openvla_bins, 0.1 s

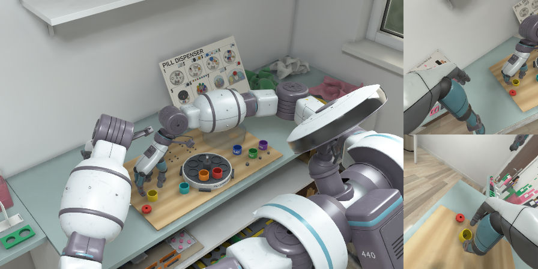R -174 183 1579, 0 81 59, -80 36 -49, 28, tips 21 25 153, 22 92 155, 9 54 93. L -267 117 1289, 0 80 59, 65 45 -61, 119, tips 22 14 152, 30 -130 154, 6 -130 154. Base. Camera 1147, 0 -80 -59

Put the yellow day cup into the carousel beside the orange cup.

128 130 130 128 128 128 60 128 128 128 128 128 128 128 128 128 128 128 128 128 128 128 255 128 128 128 128 128 128 128 128 128 128 128 128
